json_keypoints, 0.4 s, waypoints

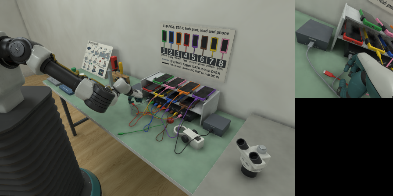R 359 -536 791, 17 13 -98, 59 -81 0, 10, tips 17 29 106, 18 65 108, 7 44 74, -10 40 66, -21 39 59. Base. Camera -635 -709 1442, 85 8 -52, 7 -100 -4
{"arm": {"points": [338.3, -550.8, 907.8, 349.8, -523.4, 790.6, 367.7, -548.0, 790.5], "thumb": [17.3, 28.9, 106.3], "index": [17.9, 65.0, 108.0], "middle": [6.6, 43.5, 74.4], "ring": [-9.7, 40.1, 65.7], "little": [-21.2, 39.2, 59.3]}, "base": [0.0, 0.0, 0.000]}

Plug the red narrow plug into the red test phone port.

{"arm": {"points": [370.1, -533.6, 870.1, 381.1, -506.7, 752.6, 399.1, -531.0, 752.7], "thumb": [17.3, 29.9, 106.3], "index": [17.9, 64.0, 108.0], "middle": [6.6, 43.5, 74.5], "ring": [-9.8, 39.9, 65.3], "little": [-20.9, 39.1, 59.4]}, "base": [0.0, -0.1, 0.000]}
